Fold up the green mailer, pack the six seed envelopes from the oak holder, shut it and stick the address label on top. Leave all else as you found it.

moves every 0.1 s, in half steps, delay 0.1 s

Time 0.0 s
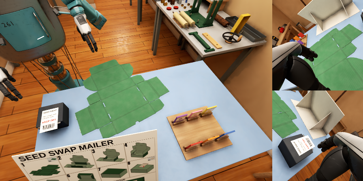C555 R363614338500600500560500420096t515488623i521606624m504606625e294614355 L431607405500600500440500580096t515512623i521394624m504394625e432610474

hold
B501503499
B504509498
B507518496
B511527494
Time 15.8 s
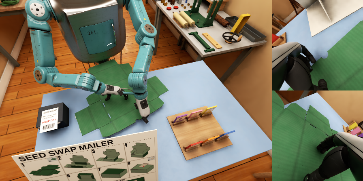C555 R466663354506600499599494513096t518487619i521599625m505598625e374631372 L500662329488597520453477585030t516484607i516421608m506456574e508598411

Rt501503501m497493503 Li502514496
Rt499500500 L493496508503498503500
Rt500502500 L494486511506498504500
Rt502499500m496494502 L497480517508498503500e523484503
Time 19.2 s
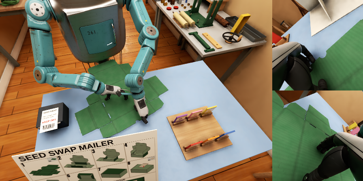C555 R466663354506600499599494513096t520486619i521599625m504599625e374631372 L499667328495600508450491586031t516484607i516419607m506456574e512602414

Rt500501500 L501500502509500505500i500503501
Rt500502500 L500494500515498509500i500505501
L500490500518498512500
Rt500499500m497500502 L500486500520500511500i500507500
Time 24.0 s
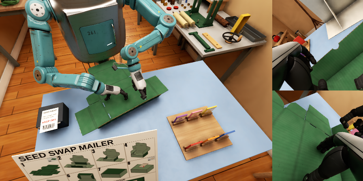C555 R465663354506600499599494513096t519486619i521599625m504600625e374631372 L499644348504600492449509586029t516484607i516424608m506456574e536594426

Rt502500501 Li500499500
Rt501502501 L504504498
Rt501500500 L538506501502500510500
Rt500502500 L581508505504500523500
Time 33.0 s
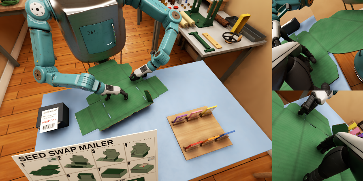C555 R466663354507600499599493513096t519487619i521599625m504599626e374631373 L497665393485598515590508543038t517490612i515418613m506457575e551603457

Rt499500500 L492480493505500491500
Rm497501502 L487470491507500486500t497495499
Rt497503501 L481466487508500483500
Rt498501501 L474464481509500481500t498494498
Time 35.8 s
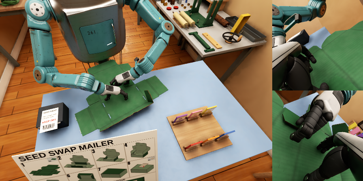C555 R466663354507600499599494513096t519486619i521599625m504600625e374631372 L468660376470595509588524542037t515489612i515419613m506457575e539609440

Rt501503501 L531450515515500469500t500499500
L541460523523500453500
L552476527524500452500t499500500
Rt502499500 L562490531519500463500
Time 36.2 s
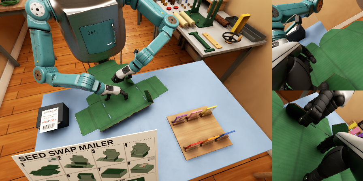C555 R466663354506600499599494513096t519487619i521599625m504600625e374631372 L476651381496598520590495543036t516488612i515419613m506457575e543595436

Rt502499500 L578492533e532468532
L594484533497500499500e547476566
L605484519488498508500e548488582
Rt500499500 L612492496481496511500e537498578
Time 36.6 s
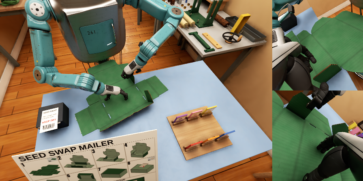C555 R466663353507600499599494513096t520486619i521599625m504599625e374631372 L494648388506597523589485543036t515488612i515419613m506457575e552590447

Rt500503500 L616498481477494512500e528502567
L616500476476494511500
Rt501501500 L613504478478494510500
Rt499503501 L607512480477494508500
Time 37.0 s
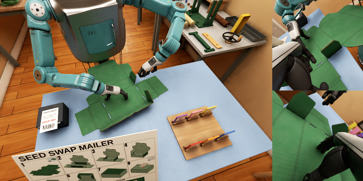C555 R466663354507600499599494513096t519487619i521599625m504600625e374631372 L517647384497600506588500548036t515488612i515419613m506457575e556592460

Rt497502501 L582540487483496506500
Rt497500500 L550576495491498504500
L523584498
L507566497
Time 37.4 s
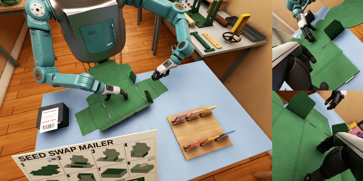C555 R466663354507600499599493513096t517487619i521599625m504600625e374631372 L532657383492600496586509550036t515488612i515419613m506457575e555598462

Rt500501501 L500542496e493510494
Rt501503501 L498530496
Rt498503501 L496518495
Rt500499500 L491510491
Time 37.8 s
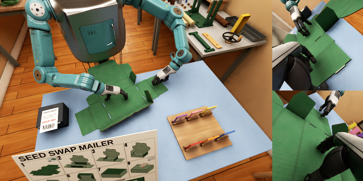C555 R466663354507600499599493513096t517487619i521599625m504600625e374631372 L532666382492600496586509550036t515488612i515419613m506457575e554600460

Rt501499500 L488504488
Rt501498500 L485504487
Rt502500501 L489504490
Rt503500501 L493504494500500500500
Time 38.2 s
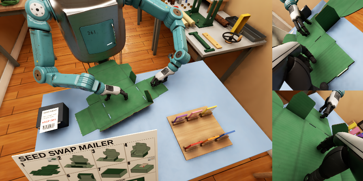C555 R466663354507600499599494513096t518486619i521599625m504599625e374631372 L530666381493600496586508550037t515489612i515419613m506457575e553601459

L494502496t500498500
Rt501499500 L496494495503500497500
Rt499501500 L493486494506500493500t500497500
Rm498500502 L491476491507500490500
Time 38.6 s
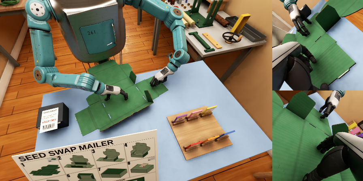C555 R466663354506600499599494513096t519486620i521599625m504599625e374631372 L529665381494600496586507550038t515490612i515419613m506457575e553600459

Rt499502500 L486470489508500488500t500496499
Rt499500500 L481468487511500484500
Rt500503500 L472468482511500484500t500495498
Rt503501500 L467470480511500484500
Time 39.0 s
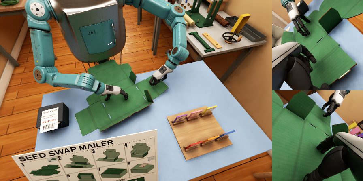C555 R466663354506600499599494513096t518486619i521599625m504599625e374631372 L528658379506600503586493551038t515491613i515419613m506457575e554594455

Rt503501501 L466474478508502488500t500494498
Rt500498500 L463480477506502493500t500493497
Rt498500500 L469488481504500498500e493486475
Rt501503500 Lt499493497
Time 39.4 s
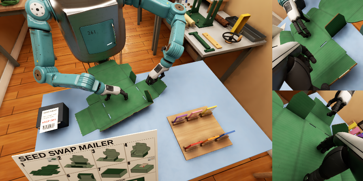C555 R466663354506600499599494513096t518486619i521599625m504599625e374631372 L522652376515599508585483550038t516490612i515419613m506457575e553590449

Rt501501500 L518508510498500505500t499494498
Rt500499500 L559508535494502511500
L565504537494500511500t500498500
Rt497502501 L537500519t500503502
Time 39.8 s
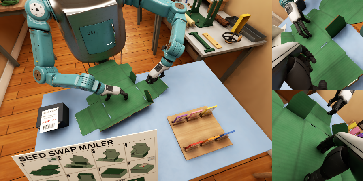C555 R466663353507600499599494513096t518487619i521599625m504600625e374631372 L529652380511599506586488550031t515484610i515419613m506457575e556590457

Rt498502500 L509502500501500502500t500504502
Rt499503501
Rt498500500 L501502497t500502501
Rt498502501 Lt501502501i500498502m500500501
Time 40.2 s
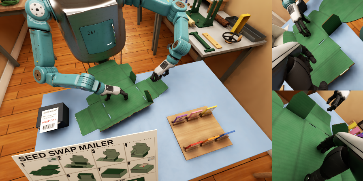C555 R465663354506600499599494513096t517487619i521599625m504600625e374631372 L531652382509599505586489550035t515487612i515419613m506457575e556590457

Rt500499501 Lt501506507i501492508m499498513
Rt499502501 Lt502514511i503484512m498488534
Rt501500501m499499503 Lt500520510i504483509m498458546
Rt503501500 Lt498517505i505488504m499445536
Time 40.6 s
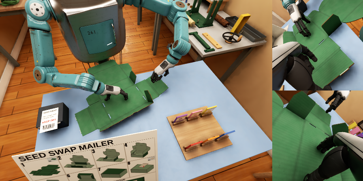C555 R466663354506600499599494513096t518487619i521599625m504600625e374631372 L531652382509599505586489550063t516501623i518402624m504445609e556590458

Lt501510501m500454517
Rt501501500 Lt500505499i502496499m500473502
Rt501500501m498499503 Lm500488499
Lt499499500i500501500m500499499
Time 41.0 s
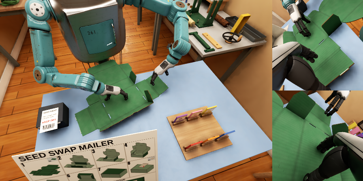C555 R466663353507600499599494513096t519486619i521599625m505600625e374631372 L531652382509599505586489550096t516512623i521397625m504396625e556590458

L506502499495500509500t499496501i500503500m500504500
Rt501501500 L512502503488502523500t499494501i500503500m500505500
Rt500502500 L516500506482502534500t500492501i500506499m500505500
Rt499503500 L517502508480502538500t500493500m500506500
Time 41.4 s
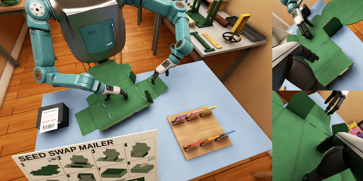C555 R466663353506600499599494513096t519486619i521599625m504599625e374631372 L532651382495600498587505549089t515506624i521404627m504401625e556593462

Rt500501500 L517504508478502538500t500490500i501504498m500510500
Rt502501500 L519508509477502541500t500488500i501507499m500512500
L516512506479502540500t500488500i500510500m500512500
Rt502500500 L510516502482500534500t500494500i500505500m500501500e488530499
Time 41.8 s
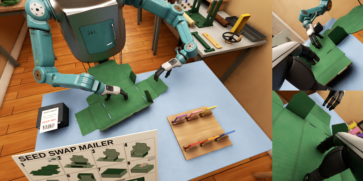C555 R466663353507600499599494513096t519487619i521599625m504600625e374631372 L534652384466592482581538545065t515493624i521413625m504414625e555601466

Rt501501501m497499502 L504528498484500527500t501483499i500511500m500505500
Rt499499501 L498542495486500524500t500498500i500502500m500503500
Rt500500501 L484538488491500519500t500491499i500507499m500506499e473546479
Rt502501500 L468520477t499506500i500497500m500501500
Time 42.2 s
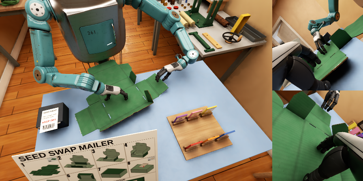C555 R466663354507600499599494513096t519486619i521599625m504599625e374631372 L532657383450582473572557540050t516484624i521420625m504418625e550609463

Rt501502500 L459508472
Rt502503500 L458502471500500500500
Rt500500501 L462498473i500499500
Rt499502501 L464490474
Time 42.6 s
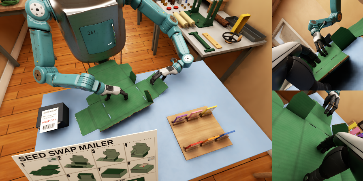C555 R466663354507600499599494513096t519487619i521599625m504600625e374631372 L523658378450582472572557540056t515489624i521418625m504418625e548611461

Rt499500501 L470474478
Rm498499502 L480458485t501500500
Rt501503500 L483450486
Rt501501500 L479448483
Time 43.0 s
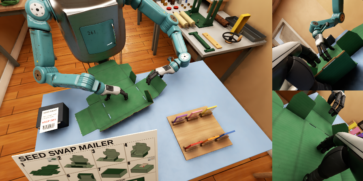C555 R466663354506600499599494513096t519486619i521599625m504599625e374631372 L518650375450582472572557540058t515491624i521418625m504418625e550609462

Rt502502500 L476452480e511478495
Rt498500500 L470456478t501497500
Rt497503501 L465462476
Rt497501501 L462466473t500496501
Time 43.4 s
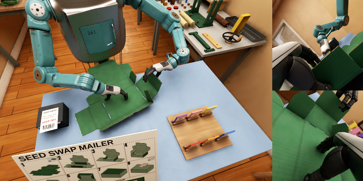C555 R466663354506600499599494513096t518487619i521599625m504600625e374631372 L512640371450582472572557540058t515491624i521418625m504418625e551606460

Rt498503501 L458472471
Rt498500500 L455480468t500496500
Rt501499500m499498503 L452486467t500496500
Rt501501501 L450492467
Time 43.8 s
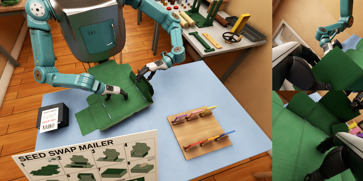C555 R466663354506600499599494513096t518486619i521599625m504600625e374631372 L502634365450582472572557540056t516488625i521418625m504418625e550605455

Rt500499500 L464498474
Rt501500500 L485502487
Rt503500500 L519506507e507494510
Rt502501500 L552510527t499499499e516492530
